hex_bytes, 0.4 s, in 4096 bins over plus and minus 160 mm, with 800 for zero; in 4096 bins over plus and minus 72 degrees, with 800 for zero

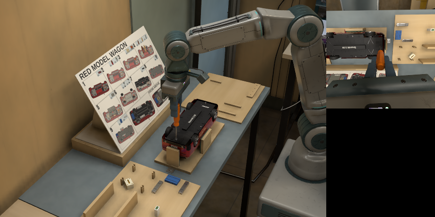R 27 766 1100, -1 100 1, -40 1 -91, 17. Camera 983, -1 57 82, 100 2 0

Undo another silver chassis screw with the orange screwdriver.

8077EE7E2808802CC7FF0
